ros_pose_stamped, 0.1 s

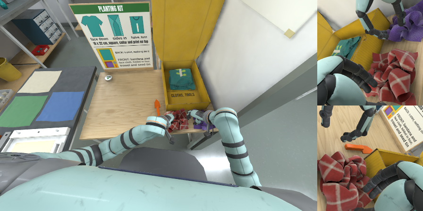R 351 -143 884, 2 2 -100, 70 72 3, 26, tips 13 20 104, 18 59 105, 3 59 105. L 315 -17 885, 3 -2 -100, -90 43 -3, 26, tips 13 -20 105, 18 -58 105, 3 -59 105. Base. Head 7 55. Camera 87 8 1442, 52 7 -85, 12 -99 -1
right_pose: {position: {x: 0.3511, y: -0.1426, z: 0.8844}, orientation: {x: 0.377, y: 0.926, z: 0.012, w: 0.005}}
right_gripper: {position: 0.0261}
right_thumb: {thumb_x: 0.0128, thumb_y: 0.0201, thumb_z: 0.1041}
right_index: {index_x: 0.0179, index_y: 0.0588, index_z: 0.1050}
right_middle: {middle_x: 0.0033, middle_y: 0.0588, middle_z: 0.1053}
left_pose: {position: {x: 0.3153, y: -0.0172, z: 0.8850}, orientation: {x: -0.534, y: 0.845, z: -0.014, w: 0.007}}
left_gripper: {position: 0.0262}
left_thumb: {thumb_x: 0.0128, thumb_y: -0.0199, thumb_z: 0.1046}
left_index: {index_x: 0.0178, index_y: -0.0582, index_z: 0.1052}
left_middle: {middle_x: 0.0033, middle_y: -0.0591, middle_z: 0.1050}
base: {forward: 0.0000, left: 0.0000, turn_left: 0.000}
head: {pan: 0.116, tilt: 0.968}

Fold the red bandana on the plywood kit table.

right_pose: {position: {x: 0.3512, y: -0.1417, z: 0.8778}, orientation: {x: 0.352, y: 0.935, z: 0.030, w: 0.009}}
right_thumb: {thumb_x: 0.0130, thumb_y: 0.0199, thumb_z: 0.1041}
right_index: {index_x: 0.0178, index_y: 0.0589, index_z: 0.1050}
right_middle: {middle_x: 0.0034, middle_y: 0.0589, middle_z: 0.1052}
left_pose: {position: {x: 0.3156, y: -0.0179, z: 0.8785}, orientation: {x: -0.523, y: 0.852, z: -0.027, w: 0.014}}
left_gripper: {position: 0.0260}
left_thumb: {thumb_x: 0.0130, thumb_y: -0.0196, thumb_z: 0.1048}
left_index: {index_x: 0.0177, index_y: -0.0582, index_z: 0.1051}
left_middle: {middle_x: 0.0033, middle_y: -0.0588, middle_z: 0.1050}
base: {forward: -0.0001, left: 0.0000, turn_left: 0.000}
